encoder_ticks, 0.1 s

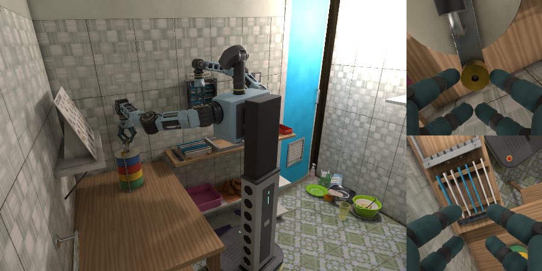R joints 118 19 -85 91 -63 103 113, 404 -20 450, 0 0 -100, -80 60 1, 22, tips 19 -19 131, 19 19 131, -19 19 131, -19 -19 131. L joints 77 47 -60 55 71 -101 -132, 576 431 257, 0 -1 -100, 72 70 -1, 27, tips 19 22 130, 19 -21 131, -19 -9 127, -19 9 127. Torso joints 756. Base. Camera -806 987 817, 71 -60 -37, -66 -75 -5
3388,2269,1083,3085,1334,3218,3330,22,19,-19,131,19,19,131,-19,19,131,-19,-19,131,2920,2586,1368,2670,2854,900,541,27,19,22,130,19,-21,131,-19,-9,127,-19,9,127,756,0,0,2048

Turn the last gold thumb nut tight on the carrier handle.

3388,2269,1083,3085,1334,3218,3330,22,19,-20,131,19,19,131,-19,19,131,-19,-20,131,2919,2565,1397,2624,2819,897,906,28,19,21,130,19,-22,131,-19,-19,130,-19,19,130,756,0,0,2048
